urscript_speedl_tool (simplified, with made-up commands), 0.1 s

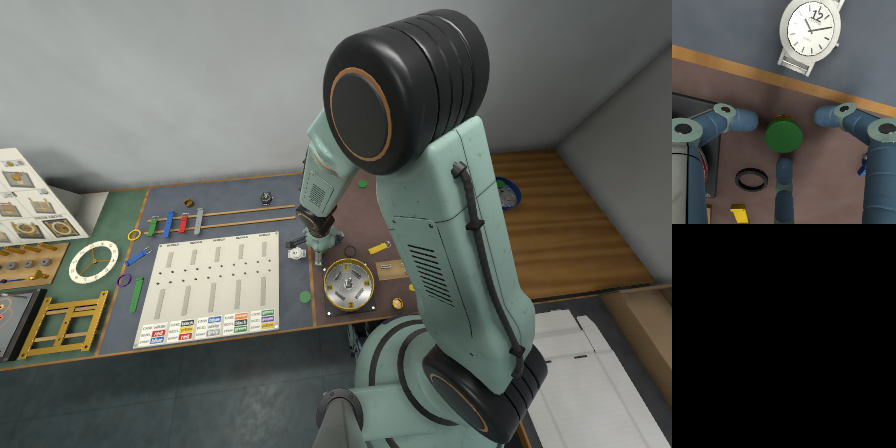R -43 695 267, 1 100 1, 13 -1 99, 60, tips 0 -35 138, 34 20 142, -34 20 142. Base. Head -6 63. Camera 1510, 0 89 46, 100 0 0

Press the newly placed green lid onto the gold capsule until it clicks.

speedl(in_tool([0.003, 0.015, -0.048, 0.00, 0.00, 0.00]), a=5)
rq_move(120)
set_thumb([0.000, 0.000, 0.000])
set_index([0.000, 0.000, 0.000])
set_middle([0.000, 0.000, 0.000])
set_base([0.000, 0.000, 0.00])
set_head([0.00, 0.00])
